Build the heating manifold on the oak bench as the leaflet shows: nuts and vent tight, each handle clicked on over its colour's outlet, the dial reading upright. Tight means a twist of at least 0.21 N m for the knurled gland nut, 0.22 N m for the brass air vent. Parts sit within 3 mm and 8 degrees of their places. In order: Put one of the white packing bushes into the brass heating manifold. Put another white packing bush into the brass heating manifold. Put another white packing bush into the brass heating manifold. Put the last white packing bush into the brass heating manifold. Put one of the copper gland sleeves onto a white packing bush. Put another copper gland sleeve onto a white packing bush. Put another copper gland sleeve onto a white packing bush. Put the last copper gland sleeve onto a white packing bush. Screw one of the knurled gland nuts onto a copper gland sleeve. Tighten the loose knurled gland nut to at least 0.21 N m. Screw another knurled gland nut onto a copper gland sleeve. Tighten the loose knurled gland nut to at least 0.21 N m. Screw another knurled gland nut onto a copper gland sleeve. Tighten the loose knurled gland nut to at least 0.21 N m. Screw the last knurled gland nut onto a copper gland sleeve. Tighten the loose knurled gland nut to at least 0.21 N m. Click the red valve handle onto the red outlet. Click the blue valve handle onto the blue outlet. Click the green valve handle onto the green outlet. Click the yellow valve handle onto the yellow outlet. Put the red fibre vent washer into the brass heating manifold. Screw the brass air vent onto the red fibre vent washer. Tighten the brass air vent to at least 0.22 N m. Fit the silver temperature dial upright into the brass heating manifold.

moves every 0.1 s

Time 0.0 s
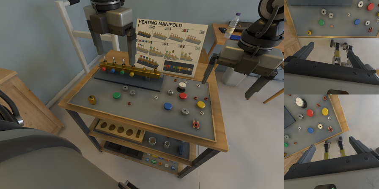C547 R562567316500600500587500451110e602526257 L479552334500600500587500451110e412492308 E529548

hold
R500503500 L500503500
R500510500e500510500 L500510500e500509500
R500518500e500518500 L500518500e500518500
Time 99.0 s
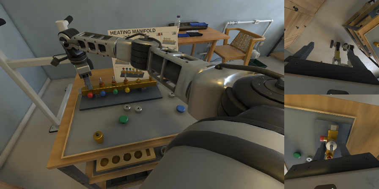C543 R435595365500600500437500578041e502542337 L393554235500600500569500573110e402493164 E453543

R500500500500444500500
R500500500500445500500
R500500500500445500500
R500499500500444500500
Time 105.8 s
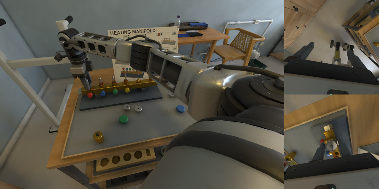C543 R435595364500600500487500599044e501544337 L393554235500600500569500573110e402493164 E453543

hold
hold
R506491501
R512480501
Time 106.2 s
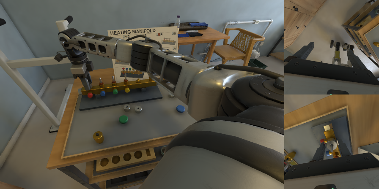C543 R436594364500600500487500599044e503543337 L393554235500600500569500573110e402493164 E453543

R516474501
R520472499500497500500
R530470494500481500500
R540468489500464500500
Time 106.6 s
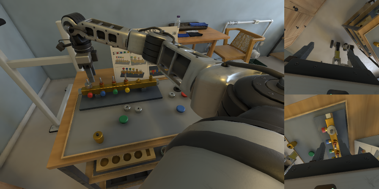C543 R446582363500600501475499597044e514539342 L393554235500600500569500573110e402493164 E453543

R547475482499455499500
R549487477499450499500
R548503475499448499500
R546518475499448499500
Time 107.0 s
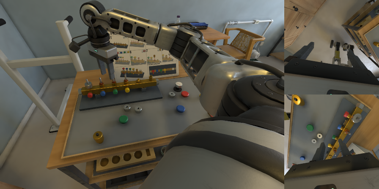C543 R466576354500600501417499555044e536539346 L393554235500600500569500573110e402493164 E453543

R538534479499448500500
R528546483499448500500
R519553488500448499500
R511553492500450500500
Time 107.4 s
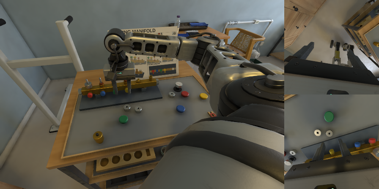C543 R479594347500600500402500479044e551544343 L393554235500600500569500573110e402493164 E453543

R506543496499456500500
R503530499500465500500
R500515500500481500500
R500504500500494500500
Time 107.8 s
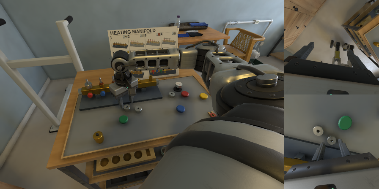C543 R481608346500600500425500434044e553548342 L393554235500600500569500573110e402493164 E453543

R500500500
hold
R500501500
R500506500
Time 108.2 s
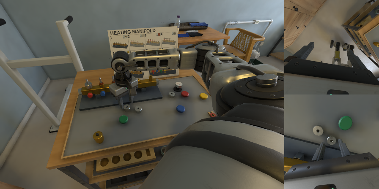C543 R481609346500600500425500433044e553548342 L393554235500600500569500573110e402493164 E453543

R501512499
R501517499
R500518500
R500512500
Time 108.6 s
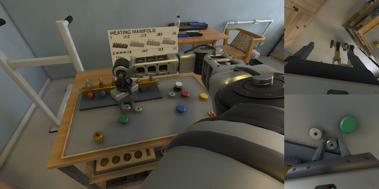C543 R481616346500600500425500434044e553550342 L393554235500600500569500573110e402493164 E453543

R499505500
Re499497501
R500500500
hold
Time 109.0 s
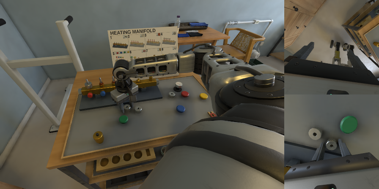C543 R481616346500600500425500434044e552550342 L393554235500600500569500573110e402493164 E453543

R500500500500500500483
R500500500
hold
hold
R500500500500500500494
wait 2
R500493500
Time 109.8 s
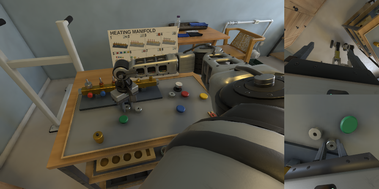C543 R481616346500600500425500434031e552550342 L393554235500600500569500573110e402493164 E453543

R500485500500497500500
R500477500500481500500
R499472500500464500500
R497471503500455500500
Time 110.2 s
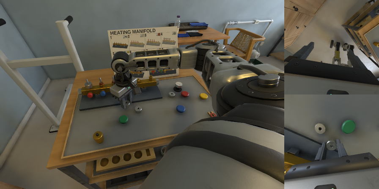C543 R481607346500600500447500415031e553547343 L393554235500600500569500573110e402493164 E453543

R493472505500451500500
R488475508500449500500
R484478511500448500500
R481480512500448500500
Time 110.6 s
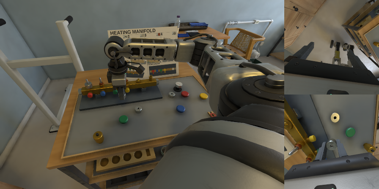C543 R476596349500600500521500402031e548544344 L393554235500600500569500573110e402493164 E453543

R480481513500448500500
R480482514500448500500e479491503
R480484514500449500500e476489503
R479485515501449500500
